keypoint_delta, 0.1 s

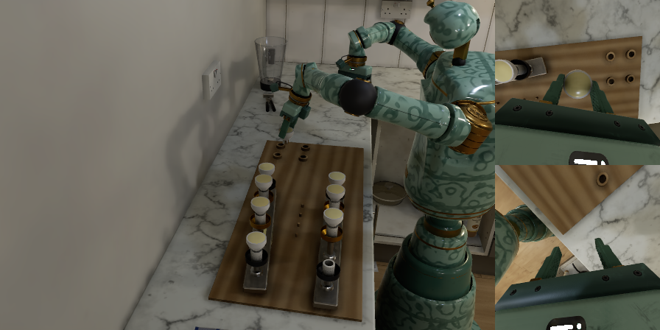R 371 705 1688, -6 99 -8, -78 0 62, 64. L 117 719 1442, -26 95 16, 51 0 86, 48. Base. Camera 1821, -1 51 86, 100 1 0

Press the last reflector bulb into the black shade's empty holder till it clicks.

R500500500 L507495450491501488508501501 B500500500
